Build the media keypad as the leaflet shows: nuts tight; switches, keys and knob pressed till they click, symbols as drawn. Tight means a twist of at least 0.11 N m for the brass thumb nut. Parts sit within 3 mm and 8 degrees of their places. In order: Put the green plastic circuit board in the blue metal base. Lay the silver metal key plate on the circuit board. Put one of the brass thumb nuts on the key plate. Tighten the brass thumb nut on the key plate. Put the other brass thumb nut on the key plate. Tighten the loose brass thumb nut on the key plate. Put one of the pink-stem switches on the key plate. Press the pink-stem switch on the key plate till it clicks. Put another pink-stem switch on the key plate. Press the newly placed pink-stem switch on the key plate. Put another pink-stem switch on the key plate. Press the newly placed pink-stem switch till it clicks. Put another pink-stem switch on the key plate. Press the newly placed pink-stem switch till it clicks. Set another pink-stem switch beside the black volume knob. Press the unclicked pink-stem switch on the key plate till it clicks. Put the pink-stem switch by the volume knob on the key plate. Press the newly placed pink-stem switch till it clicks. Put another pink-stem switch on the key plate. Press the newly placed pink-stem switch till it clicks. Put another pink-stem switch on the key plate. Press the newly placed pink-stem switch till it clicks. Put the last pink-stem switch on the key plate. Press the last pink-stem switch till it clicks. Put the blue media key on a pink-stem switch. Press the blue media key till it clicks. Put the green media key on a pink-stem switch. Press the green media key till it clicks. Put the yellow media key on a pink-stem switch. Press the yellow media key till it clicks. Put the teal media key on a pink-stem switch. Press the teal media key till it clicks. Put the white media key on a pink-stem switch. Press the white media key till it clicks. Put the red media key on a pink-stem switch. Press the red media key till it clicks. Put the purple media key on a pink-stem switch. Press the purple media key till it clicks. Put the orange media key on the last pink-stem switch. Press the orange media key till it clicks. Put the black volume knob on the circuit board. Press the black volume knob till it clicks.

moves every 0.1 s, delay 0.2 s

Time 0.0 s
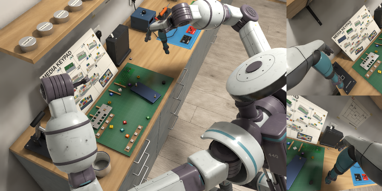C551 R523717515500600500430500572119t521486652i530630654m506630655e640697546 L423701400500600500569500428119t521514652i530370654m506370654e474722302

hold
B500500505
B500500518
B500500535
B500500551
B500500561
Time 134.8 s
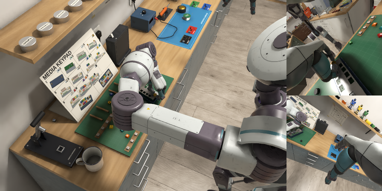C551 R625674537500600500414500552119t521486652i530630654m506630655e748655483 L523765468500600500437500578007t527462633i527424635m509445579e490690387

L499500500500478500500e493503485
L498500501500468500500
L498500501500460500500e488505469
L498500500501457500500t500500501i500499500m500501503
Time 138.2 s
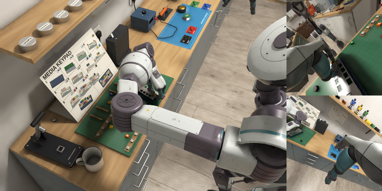C551 R625674537500600500414500552119t521486652i530630654m506630655e748654483 L522765469501600500434501575002t526458633i527426635m509446579e489691386

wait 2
Lt499495498i501505498
Lt500501500i500501500
Li500499500
hold
Lt500501500i500499500
Li500499500
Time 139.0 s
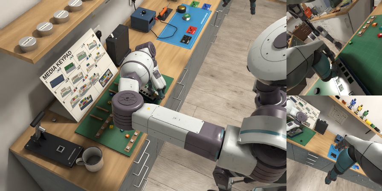C551 R625674537500600500414500552119t521486652i530630654m506630655e748654483 L522765469500600500437500578005t526460633i527425636m509444579e490690387

Lt500502500i500498500
Li500498499
hold
Li500499500m500501503
L500500500500494500500t499500500m500502508
L500500501500484500500m500502509
L499500501500471500500t499500500m500501509e491505479
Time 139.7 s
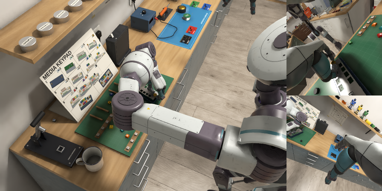C551 R625674537500600500414500552119t521486652i530630654m506630655e748654483 L522765469500600500436500577008t526462633i527422635m509445580e490690387

L498501500500458500500t499500500m500500506
L498500500501456500500m500499504e485505461
L498500500501464499500
L499499500501476499500m500500501
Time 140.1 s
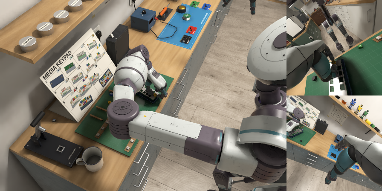C551 R625674537500600500414500551119t521486652i530630654m506630655e748655483 L522765469499600499408500539008t525462633i527422635m509446591e487692379

L501501500501489499500
hold
Lm500500501
hold
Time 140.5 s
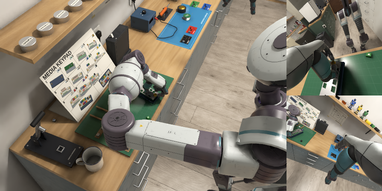C551 R625674537500600500414500552119t521486652i530630654m506630655e748655483 L522765469500600500401500511008t525462633i527422635m509446592e483693369

Li500503500
Li500505500
hold
L500500501500501500500i501505500
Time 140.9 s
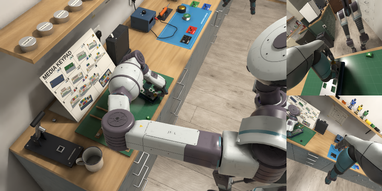C551 R625674537500600500414500552119t521486652i530630654m506630655e748655483 L522765469500600500401500511007t525462633i527423635m509446593e483693368

Lt500497499i501502498m500500499
L499500500t500491497i501507496m500500496
Lt501485494i502512493
Lt501485494i502513493m500500496
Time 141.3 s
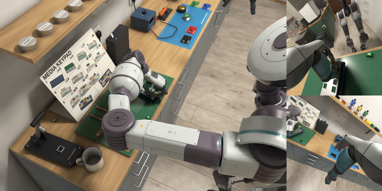C551 R625674537500600500414500552119t521486652i530630654m506630655e748655483 L522765469500600500401500512005t525462633i527426635m509446593e483693369

L500500500500503500500t502485494i503515493m500500496e501496504
L500500500500508500500t502486494m500500496
L501499500500514500500m500500496
L501500500500520500500m500500496
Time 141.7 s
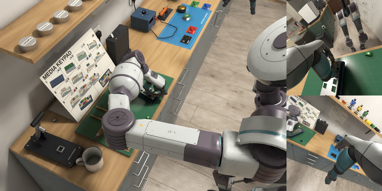C551 R625674537500600500414500552119t521486652i530630654m506630655e748655483 L522765469500600500401500515002t524458632i527427635m509446587e483693369

L501500500500525500500t502488494i502513493m500500496e508496524
L501500500499527500500t502486493i502514492m500500496
L501500500499527501500m500500497
L501500500499526501500t501487494m500499497e509494523
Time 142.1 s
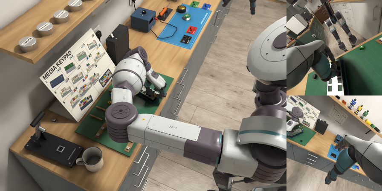C551 R624674537500600500414500552119t521486652i530630654m506630655e748654483 L522765469501600501410500544001t525458632i528428635m509446582e486692376

L501500500499523501500
L501500500499518501500
L500500500500512500500
L500500500500506500500
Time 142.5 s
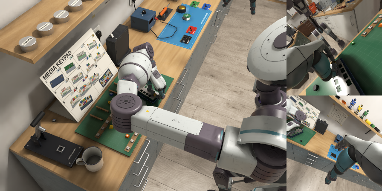C551 R625674537500600500414500552119t521486652i530630654m506630655e748654483 L522765469500600500431500573002t527458632i527428635m509445579e489691385

hold
hold
Lt498490496i502511495
Lt499497499i500504499
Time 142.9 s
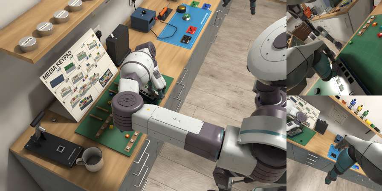C551 R625674537500600500414500552119t521486652i530630654m506630655e748655483 L522765469500600500437500578002t528458632i527428635m509445579e490690387

Lt500501500i500500499
Li500500499
Lt500501500i500500499
Lt500501500i500499500
Lt500503500i500498500
Lt498507500i499493499m500501504
Lt497507500i499492499m500502508
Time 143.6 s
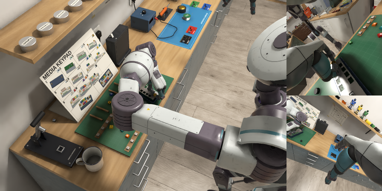C551 R625674537500600500414500552119t521486652i530630654m506630655e748655483 L522765469500600500437500578005t528460633i527425635m509445579e490690387

Lt497503501i499495500m500502509
Lt498499501m500500508
Li500501501m499499506
L500499500m499499505
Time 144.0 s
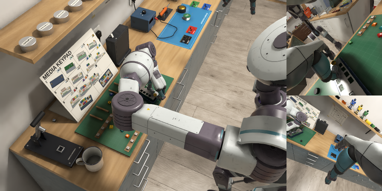C551 R625674537500600500414500552119t521486652i530630654m506630655e748655483 L522765469500600500437500578014t526467633i526418635m509447586e490690387

L500493500
L498486500500498500500e498490498
L490481499500489500500e494488489
L482481497500479500500e490492479
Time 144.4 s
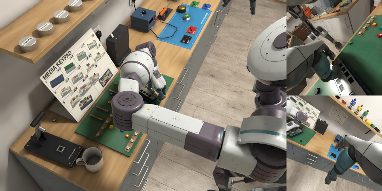C551 R625674537500600500414500552119t521486652i530630654m506630655e748655483 L522764469500600500437500578012t525465634i526419636m508446592e490690387

L476488495500471500500e488498472
L473496495500467499500e487502467
L472500495500466499500e488504465
L473500495500466500500e489504464
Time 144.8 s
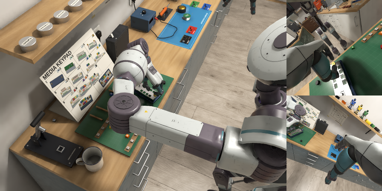C551 R625674537500600500414500552119t521486652i530630654m506630655e748655483 L516757468499600500418499558012t525465634i526419636m508446593e486686379

L473499496501466500500e489502462
L473501495501466499500e490502461
L473501495501466500500e491501461
L472500495501466500500e493499461
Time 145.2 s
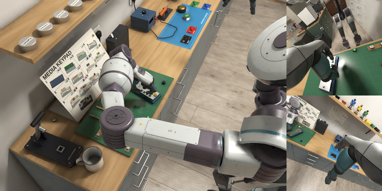C551 R625674537500600500414500552119t521486652i530630654m506630655e748655483 L504756466500600499401500511012t525465634i526419636m508446593e482687365

L473501495501466500500e494499462
L472500495502466500500e495496463
L473501495502466500500e497495462
L472499495501466501500e498492465
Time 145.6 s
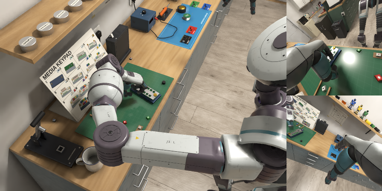C551 R624674537500600500414500552119t521486652i530630654m506630655e748655483 L492756464500600499408500461012t525465634i526419636m508446593e479686349

L473500495501466501500e499489467
L474502495501467500500e499486472
L473500495501467500500e500481476
L473500495501466501500e501477480
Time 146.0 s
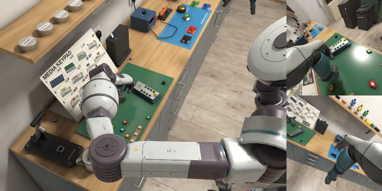C551 R625674537500600500414500552119t521486652i530630654m506630655e748655483 L481757462500600499439499421012t525465634i526419636m508446593e478683335

L472499496501466502500e502471485
L474501496501466501500e503466492
L475501496501468501500e504464497
L476501496501470501500e503474502
